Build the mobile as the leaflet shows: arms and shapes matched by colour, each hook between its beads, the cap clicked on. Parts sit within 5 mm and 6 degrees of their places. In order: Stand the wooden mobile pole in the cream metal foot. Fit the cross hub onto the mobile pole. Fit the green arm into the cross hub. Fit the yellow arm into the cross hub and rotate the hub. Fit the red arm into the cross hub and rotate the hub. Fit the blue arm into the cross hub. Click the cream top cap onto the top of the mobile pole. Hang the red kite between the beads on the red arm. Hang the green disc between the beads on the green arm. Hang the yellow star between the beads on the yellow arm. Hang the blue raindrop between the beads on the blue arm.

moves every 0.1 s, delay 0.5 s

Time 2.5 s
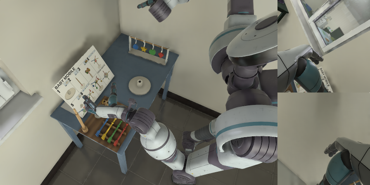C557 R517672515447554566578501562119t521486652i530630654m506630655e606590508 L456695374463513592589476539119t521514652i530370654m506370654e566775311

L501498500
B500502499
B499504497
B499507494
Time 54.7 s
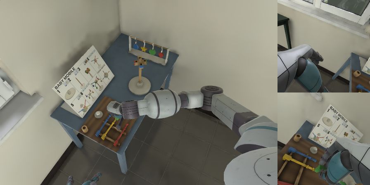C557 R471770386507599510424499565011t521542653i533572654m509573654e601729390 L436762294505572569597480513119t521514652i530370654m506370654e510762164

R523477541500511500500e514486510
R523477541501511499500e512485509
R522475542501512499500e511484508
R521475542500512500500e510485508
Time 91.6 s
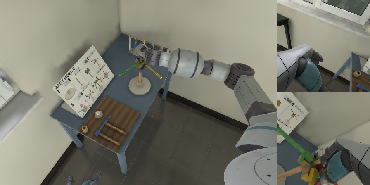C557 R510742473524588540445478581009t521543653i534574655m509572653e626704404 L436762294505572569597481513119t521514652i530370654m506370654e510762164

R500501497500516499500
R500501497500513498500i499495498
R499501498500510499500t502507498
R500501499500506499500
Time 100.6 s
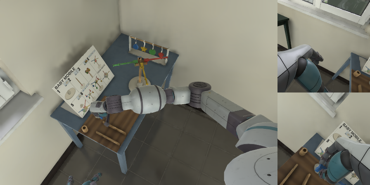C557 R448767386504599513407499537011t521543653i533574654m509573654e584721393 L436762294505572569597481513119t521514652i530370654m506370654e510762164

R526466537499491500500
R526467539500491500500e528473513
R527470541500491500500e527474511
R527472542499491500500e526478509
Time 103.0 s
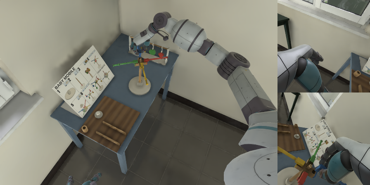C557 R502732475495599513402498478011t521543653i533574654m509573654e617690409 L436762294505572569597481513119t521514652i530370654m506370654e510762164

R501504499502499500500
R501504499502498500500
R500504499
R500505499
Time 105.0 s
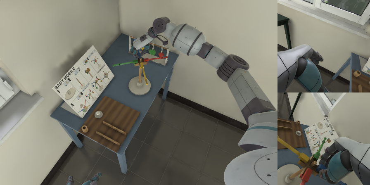C557 R502740475495598516403499475010t521543653i533574654m509573654e618693408 L436762294505572569597481513119t521514652i530370654m506370654e510762164

R500503500
hold
hold
Rt501513496i499493498m500493497
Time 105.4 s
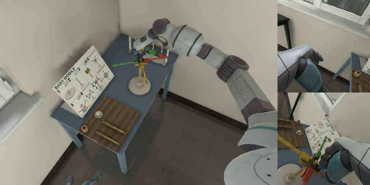C557 R502742475495598516403499475010t521543653i533574654m509573654e617694408 L436762294505572569597481513119t521514652i530370654m506370654e510762164

Rt500505499i500498499m500498499
Rt500499500i500501500m500501500
hold
Ri500501500
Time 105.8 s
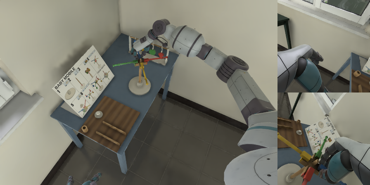C557 R502743475495598516403499475010t521543653i533574654m509573654e617695408 L436762294505572569597481513119t521514652i530370654m506370654e510762164

Rt500500499i500501500m500501500
Rt500498500i500503500m500503500
Rt500497500i500503500
hold
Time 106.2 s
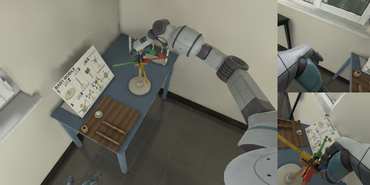C557 R502743475495598516403499475014t520541653i533575654m509575654e617695408 L436762294505572569597481513119t521514652i530370654m506370654e510762164

Rm500501500
Rt501499500m500501500
hold
hold
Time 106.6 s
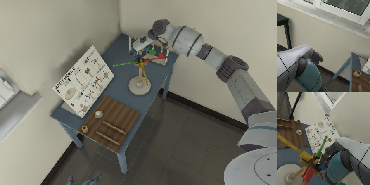C557 R502743475495598516403499475018t520539653i533578654m509577654e617695408 L436762294505572569597481513119t521514652i530370654m506370654e510762164

hold
R500487500t500496500i500504500m500504500
R498474498t500492500i500508500m500508500e503487503
R490469488501500501500t500490500i500510500m500510500
R481477476502501502500
R473493467503500503500
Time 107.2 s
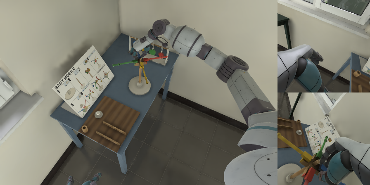C557 R502743475495598516403499475021t521537653i533579654m509579654e617695408 L436762294505572569597481513119t521514652i530370654m506370654e510762164

R470507463504500506500
R469519462505499508500
R470522464506499511500
R471525465507499512500e509521492
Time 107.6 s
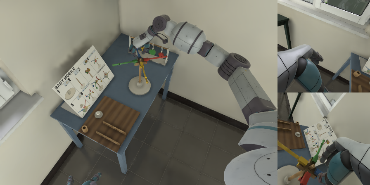C557 R499733472493598518403498475038t521529653i533587654m509587654e618691409 L436762294505572569597481513119t521514652i530370654m506370654e510762164

R471528466507498512500e506521491
R471529467506498511500
R470530468505498509500
R470532469
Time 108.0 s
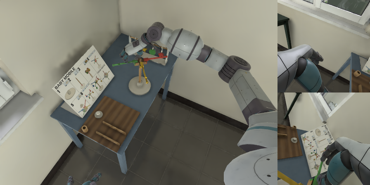C557 R486736457485596524404491475042t521527653i533589654m509589654e621698407 L436762294505572569597480513119t521514652i530370654m506370654e510762164

R469532470500501501500
R468531470498503498500
R468531471496504495500
R468531472495504491500
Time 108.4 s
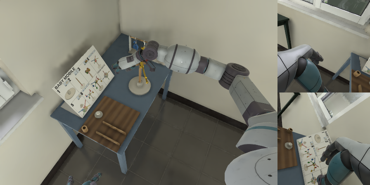C557 R473747443469590532407478471042t521527653i533589654m509589654e621708403 L436762294505572569597481513119t521514652i530370654m506370654e510762164

R467532473494505489500
R467533474494505489500
R468534475495504490500
R469536478496503491500
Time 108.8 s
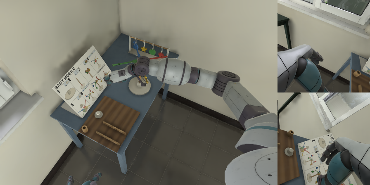C557 R459761430470590532406478473042t521527653i533589654m509589654e609716399 L436762294505572569597481513119t521514652i530370654m506370654e510762164

R469536481497503493500e456506483
R474537485498502495500e463506483
R479534490499502498500e471508484
R486527494500501499500
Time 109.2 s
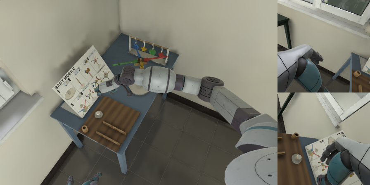C557 R446775418486596525402491481042t521527653i533589654m509589654e588721393 L436762294505572569597481513119t521514652i530370654m506370654e510762164

R493519497
R498509500
hold
hold
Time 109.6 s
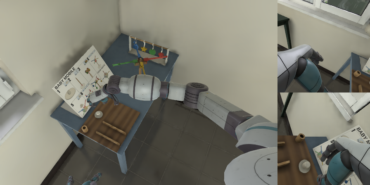C557 R434791410497598521401500485042t521527653i533589654m509589654e571724386 L436762294505572569597481513119t521514652i530370654m506370654e510762164

hold
R500508494
R500515488
R501520487
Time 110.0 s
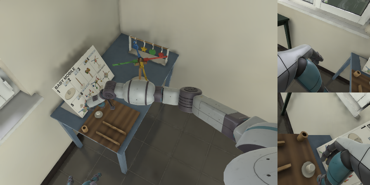C557 R431797409497598521401500486042t521527653i533589654m509589654e568725383 L436762294505572569597481513119t521514652i530370654m506370654e510762164

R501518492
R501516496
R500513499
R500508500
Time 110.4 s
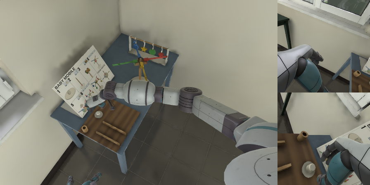C557 R431799408497598521401500485042t521527653i533589654m509589654e568727382 L436762294505572569597481513119t521514652i530370654m506370654e510762164

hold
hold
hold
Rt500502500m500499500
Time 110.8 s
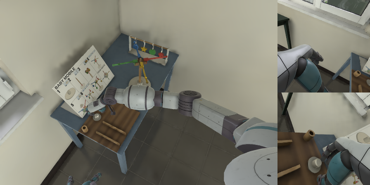C557 R431807404497598521401500486042t521527653i533589654m509589654e568730380 L436762294505572569597481513119t521514652i530370654m506370654e510762164

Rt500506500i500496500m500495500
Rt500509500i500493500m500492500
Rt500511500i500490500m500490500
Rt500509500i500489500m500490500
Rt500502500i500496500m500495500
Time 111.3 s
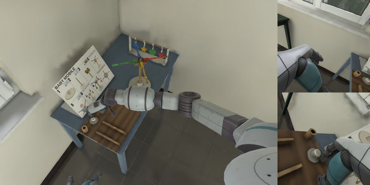C557 R431808405497598521401500485042t521527653i533589654m509589654e568730379 L436762294505572569597481513119t521514652i530370654m506370654e510762164

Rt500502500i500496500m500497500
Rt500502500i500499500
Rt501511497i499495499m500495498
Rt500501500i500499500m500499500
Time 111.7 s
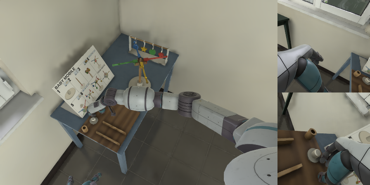C557 R431808405497598521401500485020t521538653i533579654m509579654e568730379 L436762294505572569597481513119t521514652i530370654m506370654e510762164

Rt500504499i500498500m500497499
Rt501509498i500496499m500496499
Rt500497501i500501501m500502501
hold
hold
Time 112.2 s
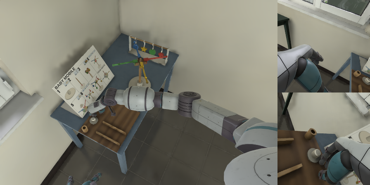C557 R431808405497598521401500485009t522545652i533574654m509574653e568730379 L436762294505572569597481513119t521514652i530370654m506370654e510762164

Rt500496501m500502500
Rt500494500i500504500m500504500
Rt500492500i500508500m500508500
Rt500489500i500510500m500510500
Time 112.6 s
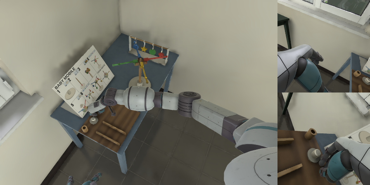C557 R431808405497598521401500485010t522544652i533574655m509574654e568730379 L436762294505572569597481513119t521514652i530370654m506370654e510762164

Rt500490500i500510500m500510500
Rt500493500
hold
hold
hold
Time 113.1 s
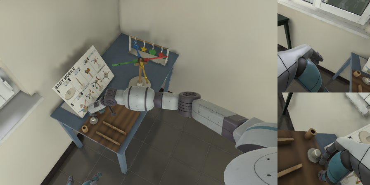C557 R431808405497598521401500485025t521535653i533581655m509581655e568730379 L436762294505572569597481513119t521514652i530370654m506370654e510762164

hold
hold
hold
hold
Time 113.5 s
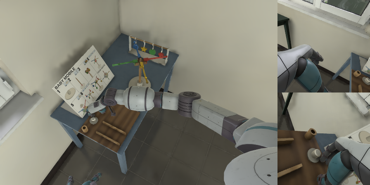C557 R431808405497598521401500485041t521527653i533589655m509589655e568730379 L436762294505572569597481513119t521514652i530370654m506370654e510762164

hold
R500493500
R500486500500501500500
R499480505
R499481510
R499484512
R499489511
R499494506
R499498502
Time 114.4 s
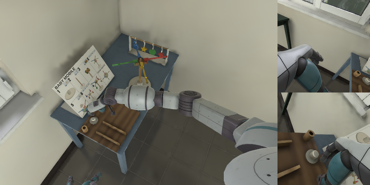C557 R431803405497598521401500486041t521527653i533589655m509589655e569729381 L436762294505572569597481513119t521514652i530370654m506370654e510762164

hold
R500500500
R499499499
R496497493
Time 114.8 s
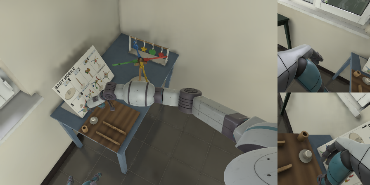C557 R431798409497598521401500486041t521527653i533589655m509589655e568726383 L436762294505572569597481513119t521514652i530370654m506370654e510762164

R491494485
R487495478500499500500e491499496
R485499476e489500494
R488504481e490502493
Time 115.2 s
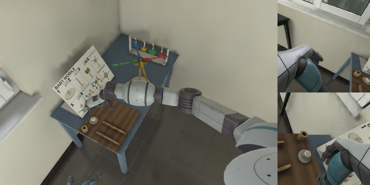C557 R431798409497598521401500486041t521527653i533589655m509589655e568726383 L436762294505572569597481513119t521514652i530370654m506370654e510762164

R493506488
R497504496
hold
hold
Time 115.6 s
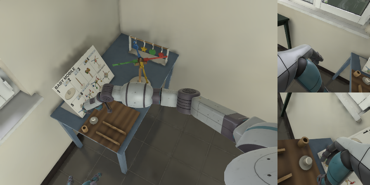C557 R426796401497598521401500486041t521527653i533589655m509589655e564726381 L436762294505572569597481513119t521514652i530370654m506370654e510762164

hold
R501507493
R502513487
R502518487
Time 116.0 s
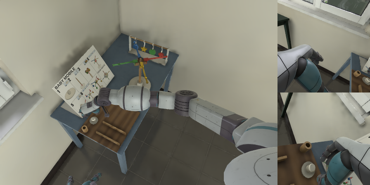C557 R424798398497598521401500486041t521527653i533589655m509589655e563727379 L436762294505572569597481513119t521514652i530370654m506370654e510762164

R501517492
R500516496
R500513499
R500507500
hold
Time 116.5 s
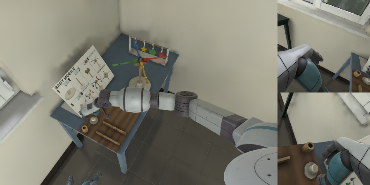C557 R424802394497598520401500486041t521527653i533589655m509589655e563730377 L436762294505572569597480513119t521514652i530370654m506370654e510762164

hold
hold
Rt500504500i500495500m500496500
Rt500508500i500492500m500493500
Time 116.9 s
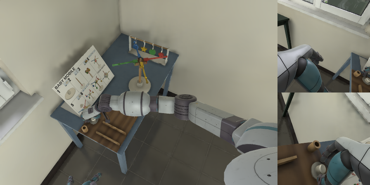C557 R424808393497598521401500486041t521527653i533589655m509589655e562731375 L436762294505572569597481513119t521514652i530370654m506370654e510762164

Rt500511500i500489500m500490500
Rt500510500i500493500m500490500
Rt500503500i500494500m500495500
Rt501504499i500495499m500498499
Rt502516495i499489496m500494497
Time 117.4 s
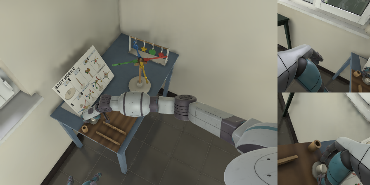C557 R424808393497598521401500486037t521529653i533586655m509587655e562731375 L436762294505572569597481513119t521514652i530370654m506370654e510762164

Rt503528490i498485494m499489494
Rt503526491m499490496
Rt504526491i497483495m499490496
Rt505526491
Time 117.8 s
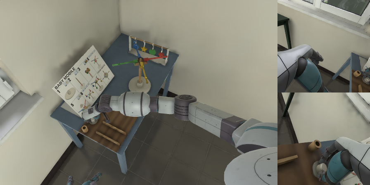C557 R424808393497598521401500486022t521536654i534579656m509577655e562731375 L436762294505572569597481513119t521514652i530370654m506370654e510762164

hold
Rt504520494i498485496m500493498
R501493501t503515496i498488496m500496498
R501478501t503514496m500496498
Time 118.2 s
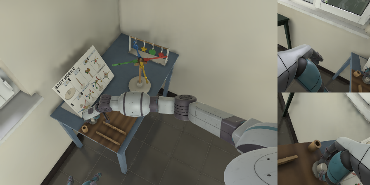C557 R424808393497598521401500486017t520539652i534578655m508575653e562731375 L436762294505572569597481513119t521514652i530370654m506370654e510762164

R506464506t503513497i498489497m500497499
R515458514500501500500
R524459522499502499500t503515496i498488497m500496499e526485525
R529460527499503499500t504517495i498488496m500495498e529483526
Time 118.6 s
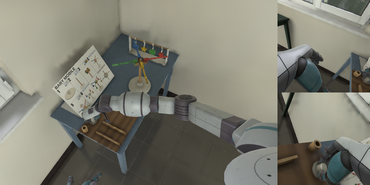C557 R424807393497598521401500486017t521539653i534578655m508575653e563731376 L436762294505572569597481513119t521514652i530370654m506370654e510762164

R532463530499503500500t504516495e532484524
R533465530500503500500t503515496m500496498
R533466530500503499500t503514496
R533466530499503499500
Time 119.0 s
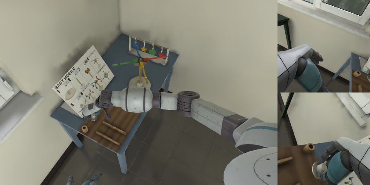C557 R429793397497598521401499487018t521538653i534578656m509575654e571727384 L436762294505572569597480513119t521514652i530370654m506370654e510762164

R534466531499504499500t503516495
R534467531499504499500
R533467531500503500500
R534467531500503500500t504517495i498487496m500495498e529480514
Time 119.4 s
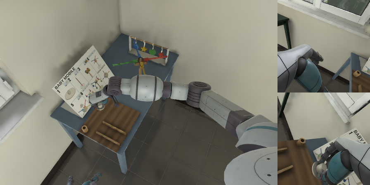C557 R442777409497598521400499491018t521538653i534578655m509575653e585720393 L436762294505572569597480513119t521514652i530370654m506370654e510762164

R534467532500504500500t504518495e529479513
R534467532499504499500
R534469531499504499500
R533468532500504500500
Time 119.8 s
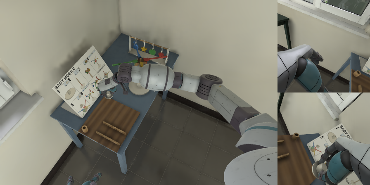C557 R457763422499598521400500496018t521538653i534578655m509575653e598714399 L436762294505572569597480513119t521514652i530370654m506370654e510762164

R534469533500503500500
R534470533500503499500
R534472534500504499500
R533473535500503500500e520481506
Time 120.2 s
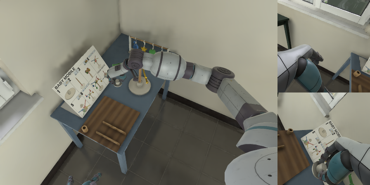C557 R471749435500598521400500501018t521538653i535578655m509575653e610706404 L436762294505572569597480513119t521514652i530370654m506370654e510762164

R532476535499503500500
R530481534500503500500
R524489528500502500500
R517497520500502499500
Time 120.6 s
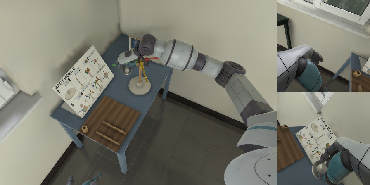C557 R486736449501598521400500506018t521538653i535578655m509575653e620699406 L436762294505572569597480513119t521514652i530370654m506370654e510762164

R509503511
R504502505
hold
hold
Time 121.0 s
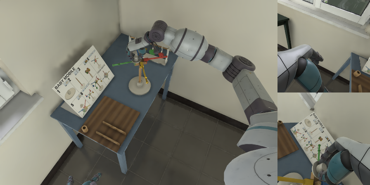C557 R499727464502598521401500511018t521538653i535578655m509575653e627693408 L436762294505572569597481513119t521514652i530370654m506370654e510762164

hold
R500501500t505517495i497486495
R500503500500500501500
R501505499
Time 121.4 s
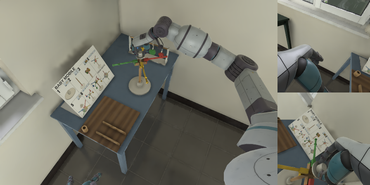C557 R503727468503598520401500512018t521538653i535578655m509575653e628693408 L436762294505572569597481513119t521514652i530370654m506370654e510762164

R502505499
R502505499500500501500t504519494
R501505500
R501505500
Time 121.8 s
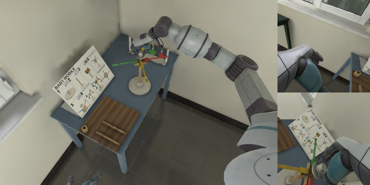C557 R503728468502598520401500512018t522538653i534578655m509575653e628693407 L436762294505572569597481513119t521514652i530370654m506370654e510762164

R500505500
R500505500
R500505500
R500504500
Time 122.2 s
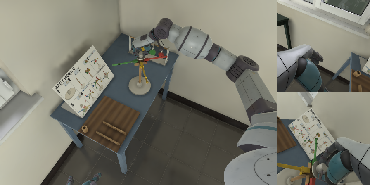C557 R504730468501598520401499512018t522538653i534578655m509574653e629694407 L436762294505572569597481513119t521514652i530370654m506370654e510762164

R499505501
R498504502
R498504503
R499504502
